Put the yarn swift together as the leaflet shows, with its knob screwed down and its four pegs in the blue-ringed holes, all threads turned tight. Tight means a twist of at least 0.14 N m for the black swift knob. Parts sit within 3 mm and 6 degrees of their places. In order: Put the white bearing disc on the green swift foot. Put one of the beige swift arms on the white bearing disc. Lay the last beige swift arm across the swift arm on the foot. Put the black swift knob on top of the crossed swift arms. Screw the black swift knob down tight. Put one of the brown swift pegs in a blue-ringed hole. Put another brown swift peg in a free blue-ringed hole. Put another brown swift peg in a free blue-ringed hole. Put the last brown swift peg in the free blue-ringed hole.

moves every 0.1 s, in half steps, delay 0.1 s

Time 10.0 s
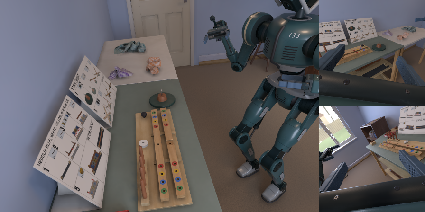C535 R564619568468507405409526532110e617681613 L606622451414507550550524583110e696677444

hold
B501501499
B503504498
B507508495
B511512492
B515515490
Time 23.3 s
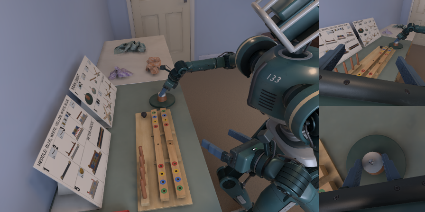C535 R482686545445581518530500595047e585647556 L528622375439507579578524558110e608677334

hold
hold
hold
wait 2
R504482499
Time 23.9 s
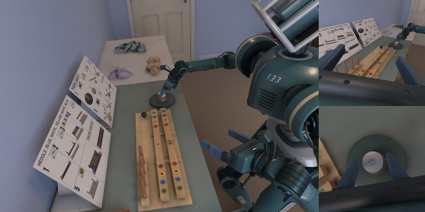C535 R482686545445582518530500595059e585647556 L528622375439507579578524558110e608677334

R507462497500496498500
R510448488500486498500
R512448479500476500500
R511452463500466500500
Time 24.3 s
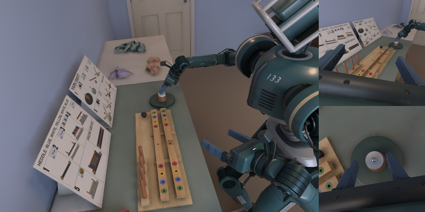C535 R484678544444582514524500597059e585643558 L528622375439507579578524558110e608677334

R509460451502462498487
R505468440502462498500
R502478436502462500500
R501486433500462500500
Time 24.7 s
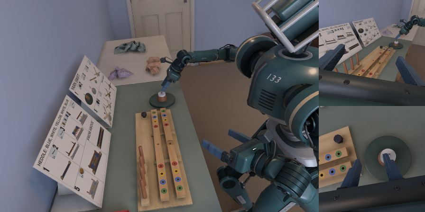C535 R485670535443582502501499600046e586638561 L528622375439507579578524558110e608677334

R503492430500462498500
R503496430500460498500
R503496430500460500500
R503498430500462500500
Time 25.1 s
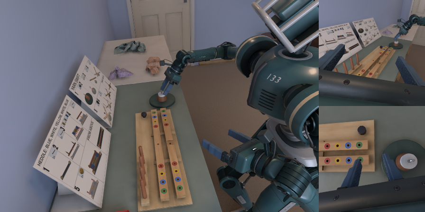C535 R486668519446583485470498595046e582634561 L528622375439507579578524558110e608677334

R503500430502462498500
R503502430502462498500
R503504430500462500500
R503508432500460500500
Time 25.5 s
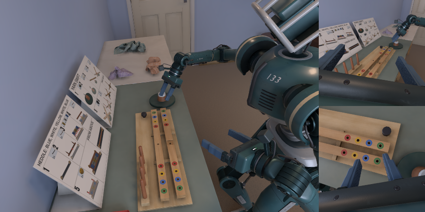C535 R486668504453584472445498584046e575637559 L528622375439507579578524558110e608677334

R503510432500460498500
R503510432500462498500
R506512434500462498500
R506514436502462500500
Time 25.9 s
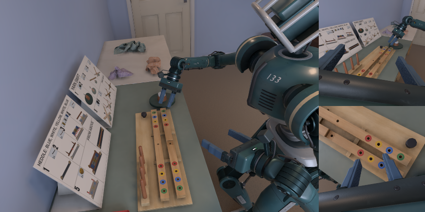C535 R487671490464584460424498565046e567644554 L528622375439507579578524558110e608677334

R506516436502462500500
R504518436500462500500
R504520438500462498500
R506522438502462498500
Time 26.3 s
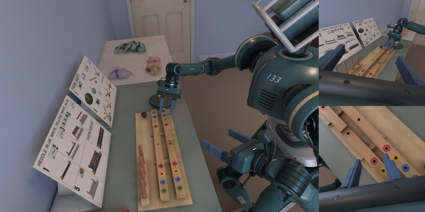C535 R488674478475585453410498544046e559650547 L528622375439507579578524558110e608677334

R506524438502462500500
R507528442502462500500
R506530444500462500500
R504532448500464498500
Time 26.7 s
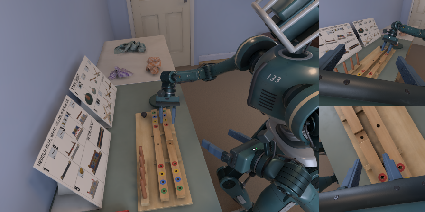C535 R489680464492586449401499515046e550654538 L528622375439507579578524558110e608677334

R505534454500468498500
R506534466502474500500
R504530479500482500500
R500518490500492500500
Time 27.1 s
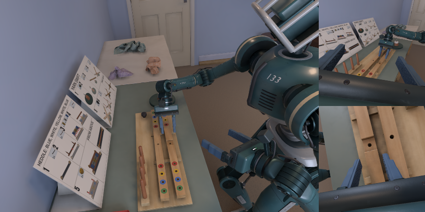C535 R490687455504586449400500493046e545656530 L528622375439507579578524558110e608677334

hold
R500500500
hold
hold
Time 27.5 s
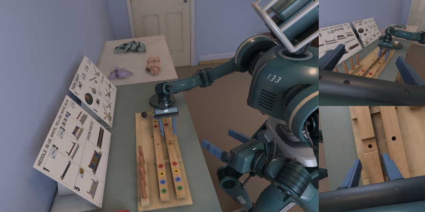C535 R490688454505586449400500491046e544657529 L528622375439507579578524558110e608677334

hold
R499508494
R500516490
R500522492500498500500
R500522498
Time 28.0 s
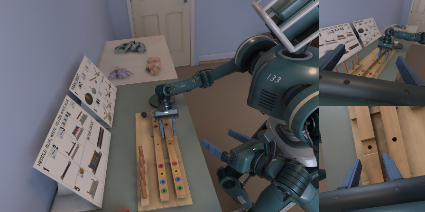C535 R490690453505586448400500491046e544658528 L528622375439507579578524558110e608677334

R500520500
R500516500
hold
R500504500
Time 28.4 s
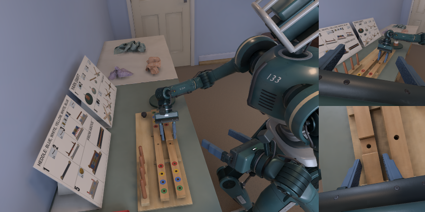C535 R490694453505586449400500490046e545659527 L528622375439507579578524558110e608677334

hold
R500500500500500500460
R500500500500500500460
R500500500500500500460
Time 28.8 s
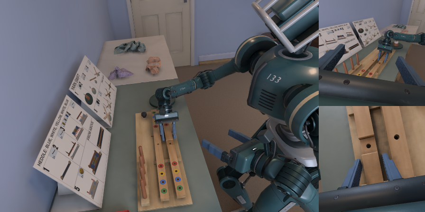C535 R490694453505586449400500490040e545659527 L528622375439507579578524558110e608677334

R500500500500500500465
Re503506495
hold
hold
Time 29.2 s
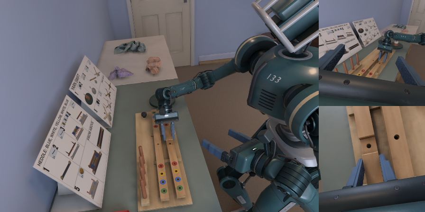C535 R490694453505586449400500490032e545659527 L528622375439507579578524558110e608677334

hold
R500482500
R500462502
R499440506
R501432518
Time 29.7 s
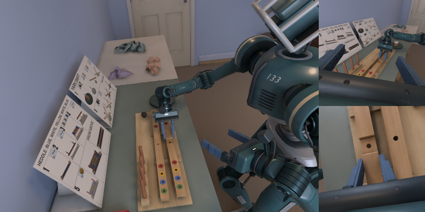C535 R490691453505586449400500490032e545659527 L528622375439507579578524558110e608677335

R498426545
R499430569
R499442590
R500456598
